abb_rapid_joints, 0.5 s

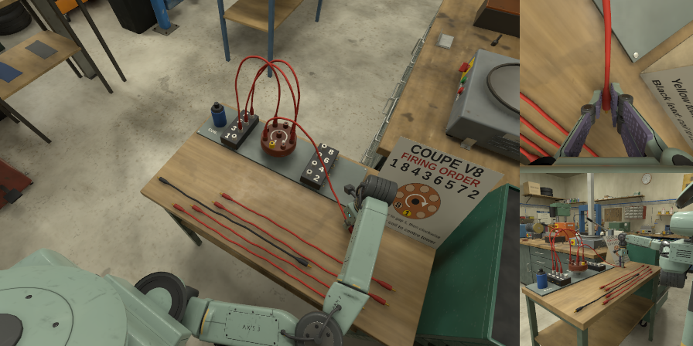R joints 74 102 -83 80 -80 99 -45, 714 -314 28, -1 -1 -100, 80 -60 0, 14. Torso joints 519. Base. Camera 320 -214 851, 42 27 -86, 53 -85 -1
MoveAbsJ [73.7,101.9,-83.4,80.2,-79.6,98.8,-45.2], vmax, fine, tool0;
g_MoveTo 13.8;
Set_torso [518.5];
Set_base [0.0,0.0,0.0];

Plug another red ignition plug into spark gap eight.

MoveAbsJ [78.6,104.6,-73.2,81.0,-70.2,98.7,-35.9], vmax, fine, tool0;
g_MoveTo 0.0;
